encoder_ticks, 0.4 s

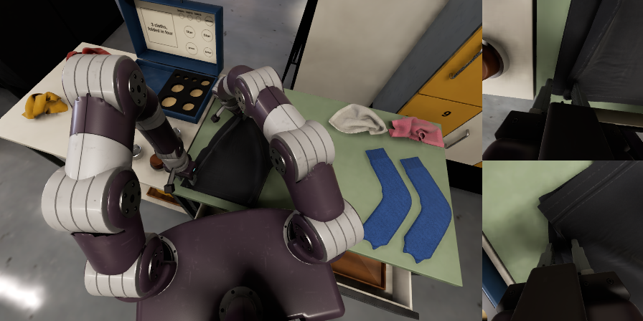R joints -16 55 23 59 -34 37 91, 604 -111 155, 27 -28 -92, -74 -67 -1, 35. L joints -12 29 27 119 2 5 -19, 346 127 152, 1 0 -100, -49 -87 0, 40. Torso joints 693. Base. Head -10 62. Camera 7 -12 877, 46 -8 -88, -17 -99 0
1864,2668,2308,2724,1659,2473,3079,35,1911,2377,2356,3398,2068,2101,1831,40,693,0,0,2048,1936,2752

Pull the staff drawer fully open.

1846,2695,2294,2699,1633,2469,3116,35,1960,2385,2356,3379,2072,2112,1779,40,694,0,0,2048,1936,2752
